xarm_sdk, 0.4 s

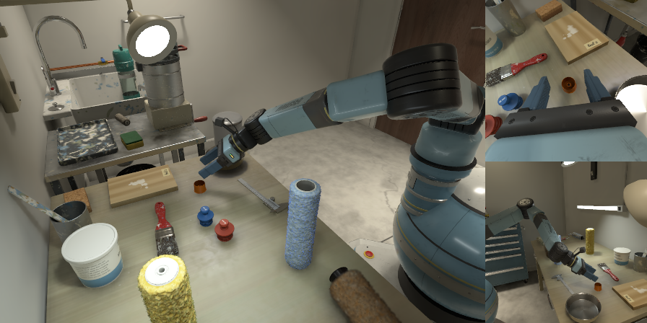R 887 278 91, 76 29 -58, 36 -93 0, 67. Camera 522 1000 605, 27 -81 -53, -95 -30 -2
arm.set_servo_cartesian([887.4, 277.5, 90.5, 179.7, -54.4, 21.4])
arm.set_gripper_position(605)

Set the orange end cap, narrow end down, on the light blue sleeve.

arm.set_servo_cartesian([900.2, 283.4, 42.6, 179.6, -54.3, 21.5])
arm.set_gripper_position(532)
